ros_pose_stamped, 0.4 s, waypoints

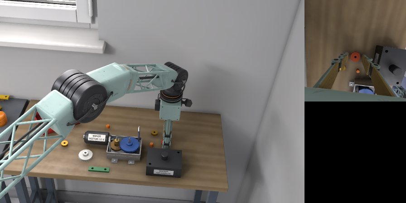R 874 -653 31, 0 0 -100, -100 0 0, 60. Camera -290 -601 1237, 76 1 -65, 6 -100 5
pose: {position: {x: 0.8739, y: -0.6529, z: 0.0315}, orientation: {x: 0.709, y: -0.706, z: -0.001, w: 0.001}}
gripper: {position: 0.0600}

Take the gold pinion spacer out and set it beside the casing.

pose: {position: {x: 0.8621, y: -0.6236, z: 0.1015}, orientation: {x: 0.709, y: -0.705, z: 0.000, w: 0.002}}
gripper: {position: 0.0360}
